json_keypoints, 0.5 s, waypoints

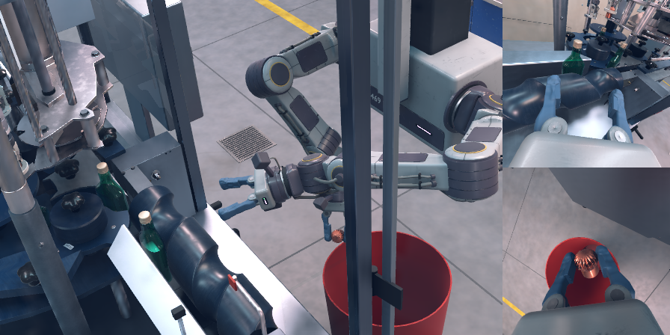R 259 -15 711, 33 39 -86, 67 -74 -8, 28. L 561 54 1057, 83 -51 -22, -52 -85 -1, 72. Base. Camera 967 977 1942, -35 -69 -63, -84 53 -11
{"right": {"points": [218.8, -61.9, 814.7, 242.5, 2.4, 713.3, 274.6, -33.4, 709.5]}, "left": {"points": [460.9, 115.2, 1083.3, 537.2, 15.3, 1057.0, 584.9, 93.5, 1057.5]}, "base": [0.0, 0.0, 0.000]}

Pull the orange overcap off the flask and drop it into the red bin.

{"right": {"points": [135.5, -40.5, 714.6, 145.4, 0.7, 601.9, 159.9, -14.8, 599.5]}, "left": {"points": [424.6, 120.5, 1085.7, 500.5, 20.3, 1059.1, 548.4, 98.4, 1059.6]}, "base": [-0.1, 0.2, 0.000]}
